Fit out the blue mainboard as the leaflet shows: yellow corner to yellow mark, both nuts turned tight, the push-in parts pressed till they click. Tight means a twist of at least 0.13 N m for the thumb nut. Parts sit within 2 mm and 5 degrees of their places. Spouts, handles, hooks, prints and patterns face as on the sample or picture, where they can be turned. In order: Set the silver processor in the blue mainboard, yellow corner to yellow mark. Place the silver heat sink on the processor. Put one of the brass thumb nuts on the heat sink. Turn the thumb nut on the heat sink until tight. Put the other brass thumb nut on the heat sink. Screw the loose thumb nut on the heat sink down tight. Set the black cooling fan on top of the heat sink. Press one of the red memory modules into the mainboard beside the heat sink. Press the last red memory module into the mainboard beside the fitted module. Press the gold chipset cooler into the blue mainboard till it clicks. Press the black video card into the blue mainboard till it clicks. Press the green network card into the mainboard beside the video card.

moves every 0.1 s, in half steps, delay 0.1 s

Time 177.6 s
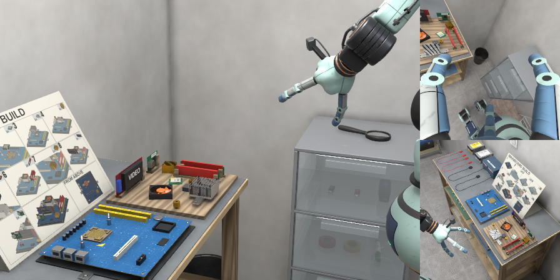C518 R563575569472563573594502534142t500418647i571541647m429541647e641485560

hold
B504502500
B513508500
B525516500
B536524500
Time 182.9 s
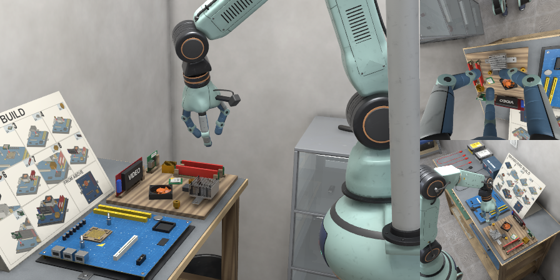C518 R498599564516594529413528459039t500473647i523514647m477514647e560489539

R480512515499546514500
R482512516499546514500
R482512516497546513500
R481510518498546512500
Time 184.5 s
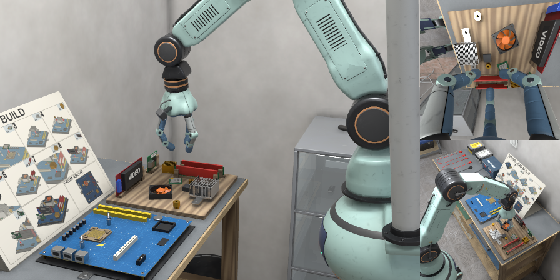C518 R482611581508599506441500581039t500473647i523514647m477514647e544498551

R483524530498548509500
R483524530497546507500
R484526533497546507500
R486532533497544507500
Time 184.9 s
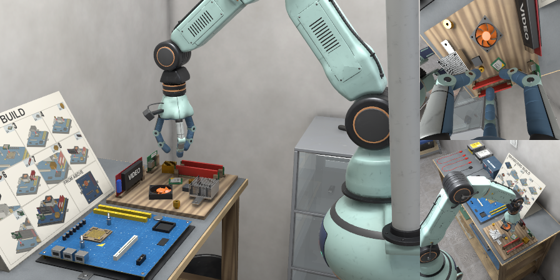C518 R478617588503600501478500598039t500472647i523514647m477514647e540502556

R491550521498530506500
R497570507500512503500
R499570502
R500558500
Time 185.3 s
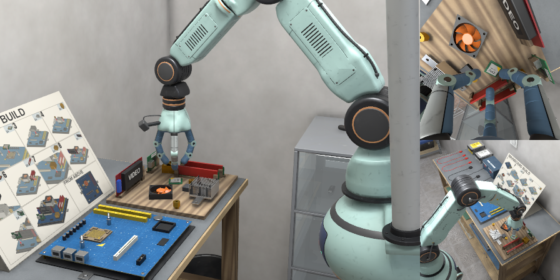C518 R477629592500600500496500600039t500473647i523514647m476514647e535507561

R500532500
hold
hold
hold
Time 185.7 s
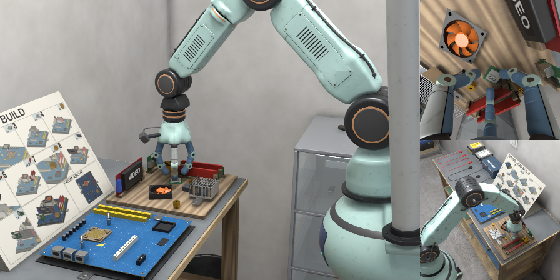C518 R477635592500600500496500600039t500473647i523514647m476514647e531511563

R500500500
R501508498
R503520497
R503526497
R501524498
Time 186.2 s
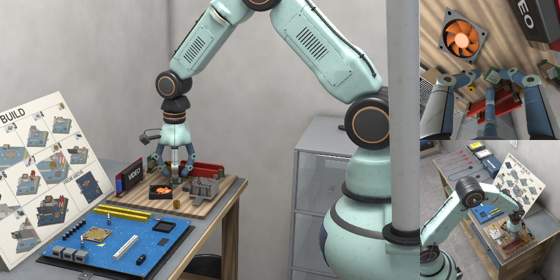C518 R477636591500600500496500600039t500473647i523514647m476514647e531511563

R501516498
R500508500
Rm499501500
hold
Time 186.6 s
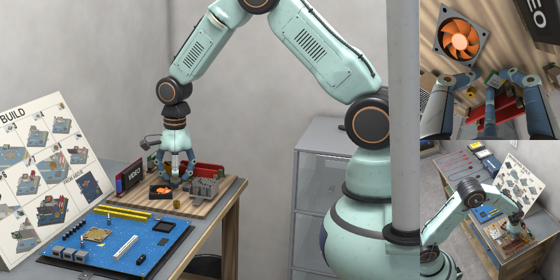C518 R477639591500600500496500600038t500473646i523514647m477513646e529513563

hold
Rt500504500i496497500m503498500
hold
Rm504498500
R500504503500502500500t500505500i499499500m500501500
Rt500504499i495497498m504498499
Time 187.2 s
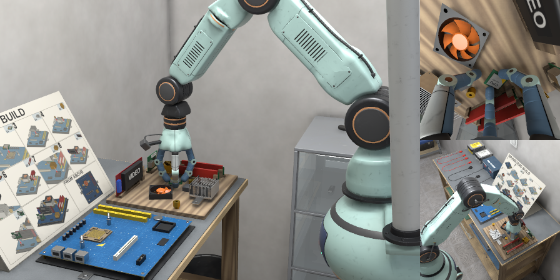C518 R477639591500600500496500600035t500474647i522513647m478512647e529513563

R500506500500500500500t500505498i491495497m508496497
hold
Rm508497497
R501502498
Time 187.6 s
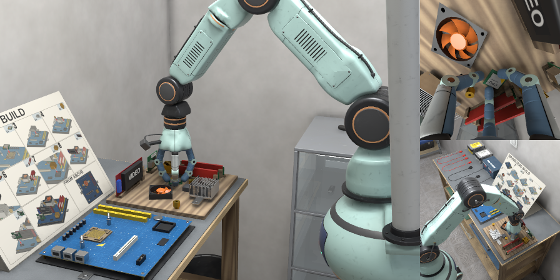C518 R477639591500600500496500600030t500480645i522511647m478510646e529513564

R501500498
R501496498
R501492498
R500492500i492498497
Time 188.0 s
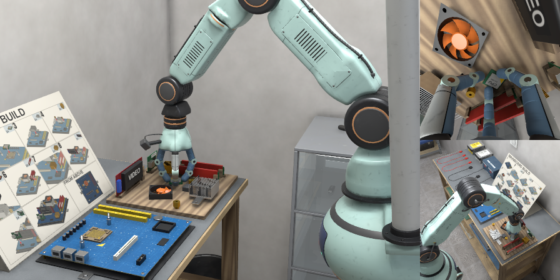C518 R477639591500600500496500600029t500480645i522510647m478510646e530513563

hold
hold
hold
R498486499500496500500
R497470495500488500500
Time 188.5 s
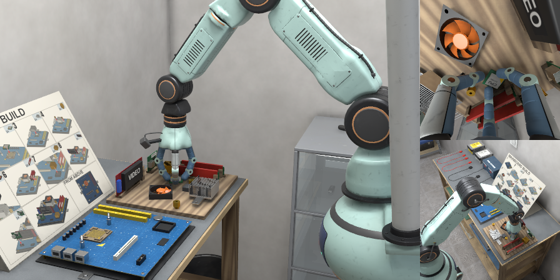C518 R477638591500600500496500600029t500480645i522509647m478510646e530512563

R492460481500476500500
R484458466500464500500
R477466456501454498500
R473478450501452498500
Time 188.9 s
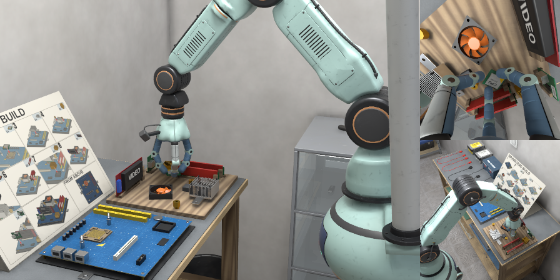C518 R475630587500600500479500598029t500480645i522509647m478510646e533508560

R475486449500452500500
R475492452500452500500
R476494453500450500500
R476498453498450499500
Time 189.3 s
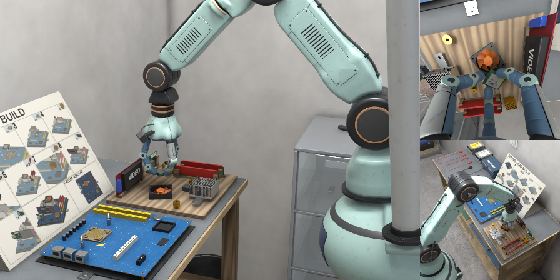C518 R469627577500600500446500584029t500480645i522509647m478510646e532507555

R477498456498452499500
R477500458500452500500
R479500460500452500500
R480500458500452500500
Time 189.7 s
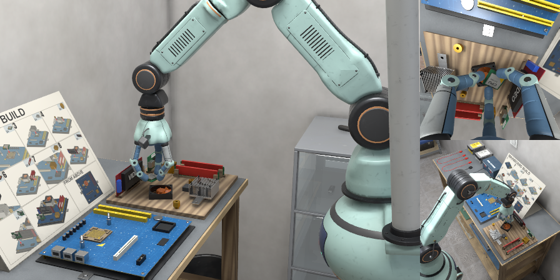C518 R464626567500600500419500559029t500480645i522509647m478510646e529508551

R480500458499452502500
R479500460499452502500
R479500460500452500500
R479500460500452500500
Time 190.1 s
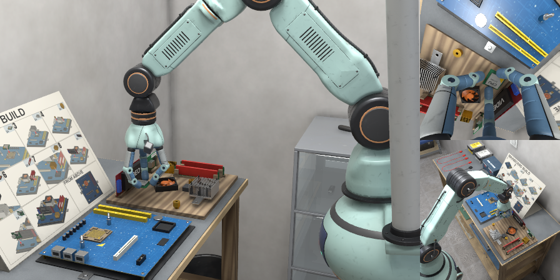C518 R460626558500600500403500526029t500480645i522509647m478510646e527510547

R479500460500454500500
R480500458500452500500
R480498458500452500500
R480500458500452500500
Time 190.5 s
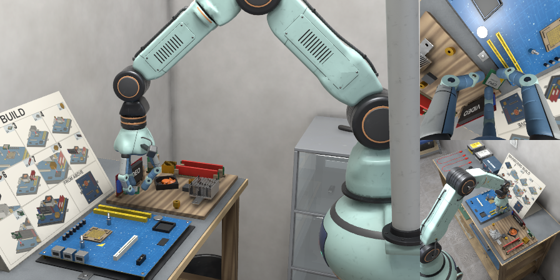C518 R455626550500600500401500490029t500480645i522509647m478510646e525511543

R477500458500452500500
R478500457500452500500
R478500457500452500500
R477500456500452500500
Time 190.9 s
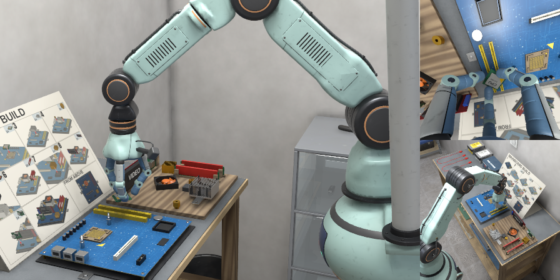C518 R450626540500600500411500455029t500480645i522509647m478510646e522514539

R475500452500452500500
R475500449499452502500
R473500447500452503500
R473504447502452501500
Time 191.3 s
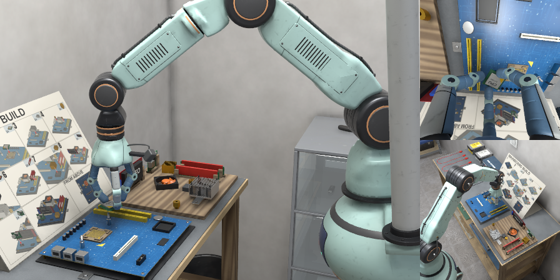C518 R445626530500600500433500426029t500480645i522509647m478510646e519517535

R473514447500456500500
R475526454500460500500
R485534470500474500500
R496534489500488500500
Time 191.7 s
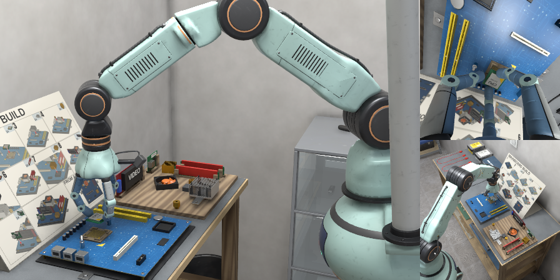C518 R440628520500600500457500410029t500480645i522509647m478510646e514523529

R500520500
R499506502499500502500
R500500500
hold
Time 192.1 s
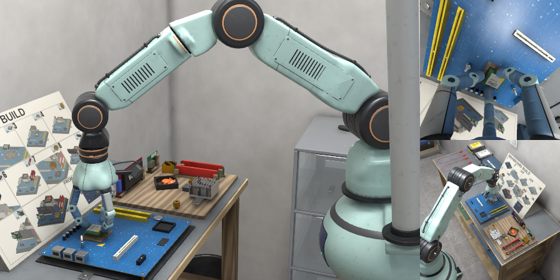C518 R439634518500600500466500406029t500480645i522509647m478510646e512526529

hold
R500502503500504497500
R501504506498506496500
R499506504
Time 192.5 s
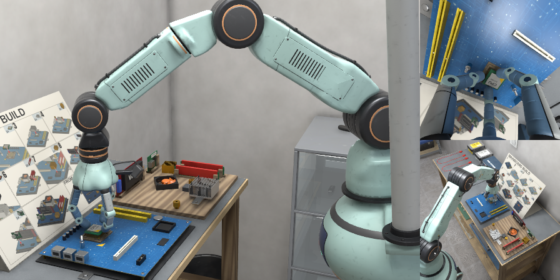C518 R439634518501600500465500406029t500480645i522509647m478510646e512526529

R499506502498502499500
hold
R502502501
hold
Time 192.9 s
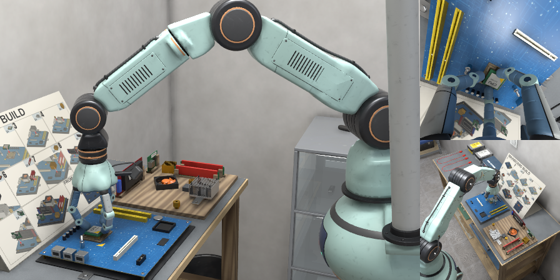C518 R439635519502600499463499407029t500480645i522509647m478510646e511527529

hold
R499500502501500498500
R497502500
R498504499
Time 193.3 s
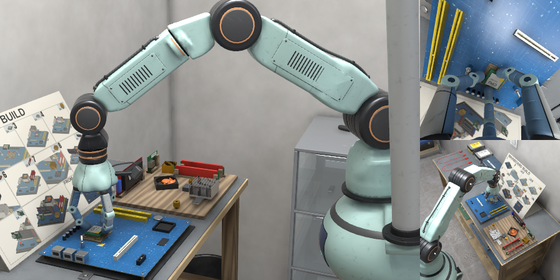C518 R439635519503600499463500407029t500480645i522509647m478510646e511527529

R500504500
R500506500
R500506500
R500504500
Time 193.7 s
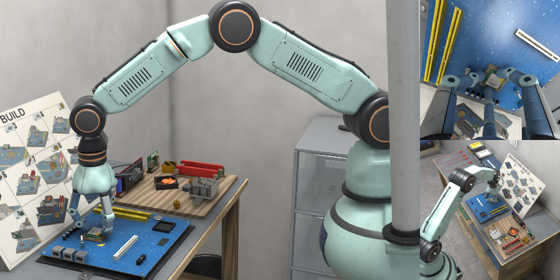C518 R439637519503600499463500407029t500480645i522509647m478510646e511528529

hold
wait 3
Rt500498500i494500498m506500498
Rt500495501i499503499m502502500
Rt500493502i502504500m499504501
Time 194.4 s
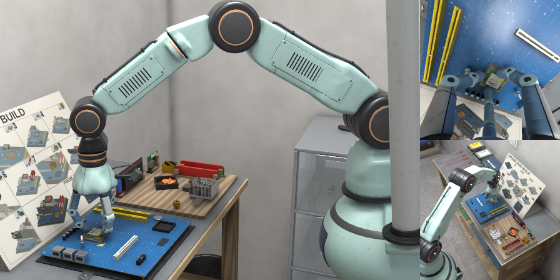C518 R439637519503600499463500407030t500479645i522509647m478510646e511528529

Ri502504500
Rt500494501i502504500m498504500
Rt500495501i501502500
Rt500495501m497503500
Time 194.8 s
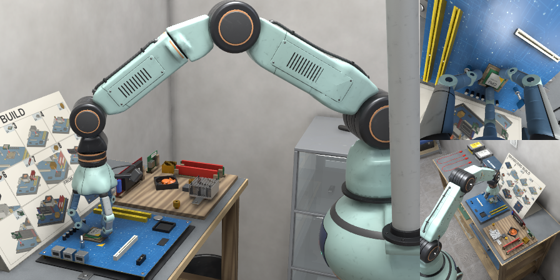C518 R439637519503600499463500407036t500475646i524514646m477513646e511528529

R500498503t500494501m499501500
R500492503
R500484503t500494501m500499500
Rt500496501
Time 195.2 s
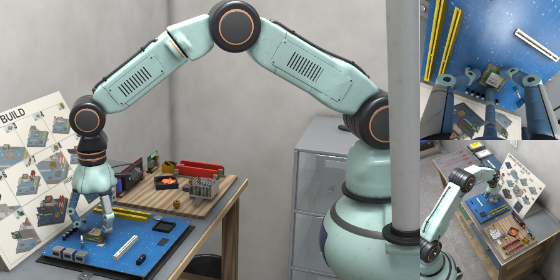C518 R439636519503600499463500407040t500473646i524514646m476515646e511528529

R500496500t500497501
R500500500t500498501m501500500
Rt500499501
R502496501500502500500t500492500i506503500m494504500
R508476506500510500500t500477499i517509500m483509500
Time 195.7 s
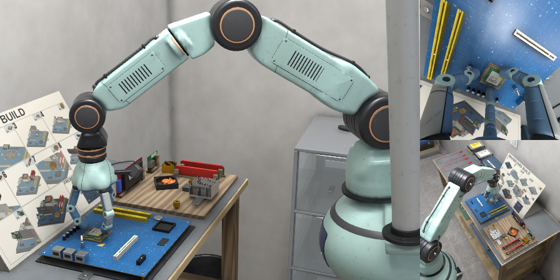C518 R439635519503600499462500407041t500470647i524514646m476514646e511527529

R516456515500520500500t500474499i516509500m484509500
R538450536500532500500t500473499
R559454555500542500500t500491500m495503500
R571466562503550500500t500505500
